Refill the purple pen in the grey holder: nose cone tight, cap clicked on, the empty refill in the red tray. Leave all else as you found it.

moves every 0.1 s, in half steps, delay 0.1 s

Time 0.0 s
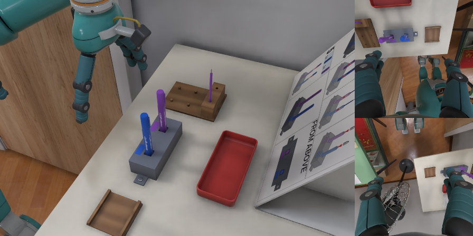C546 R426583328500600500551500586126t500425646i512574647m488574647e391559272 L470600363499600500449499414126t500575645i512426647m488426647e464575429

hold
B502498506
B505493521
B509487537
B511485544
B510487538
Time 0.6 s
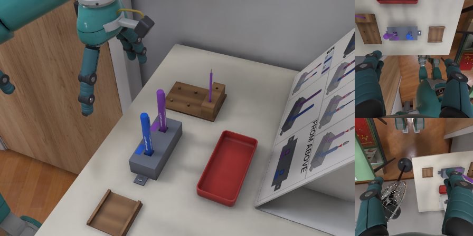C546 R430583330500600500542500591126t500425646i512574647m488574647e400558271 L471600369499600500458499409126t500575645i512426647m488426647e458575435

B506493521
hold
hold
hold
hold
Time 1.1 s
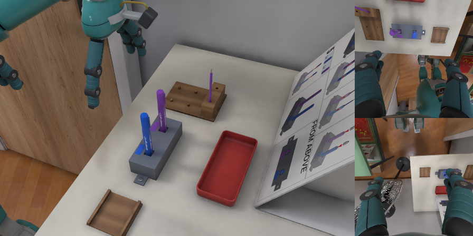C546 R431582332500600500539500592126t500425646i512574647m488574647e404558271 L471600372499600499461499408126t500575645i512426647m488426647e456575437

hold
hold
hold
R511518523497500492500t500506500i500494500m500494500e497486512 Lt500494500i500506500m500506500
R525538547493498481500t500512500i500488500m500488500e491472524 Lt500488500i500512500m500512500
R533552566489496471500e495470540 Lt500488500i500512500m500512500
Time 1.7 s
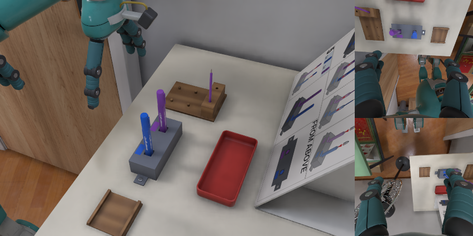C546 R433585335504600498539500592125t500428646i512570647m488570647e403555274 L471600371499600500461499408126t500572646i512429647m488429647e456575437

R537558572488496464500t500510499i500490499m500490499e505482551 Lt500490500i500511500m500511500
R538560575487496457500t500507500i500489500m500489500 Lt500493500i500511500m500511500
R537562572485496451500t500506500i500489500m500489500 Lt500495500i500511500m500511500
R537560572484496449500t500505500i500488500m500488500e517506574 Lt500495500i500511500m500511500
R535558571484496449500t500506500i500489500m500489500e516512580 Lt500494500i500511500m500511500
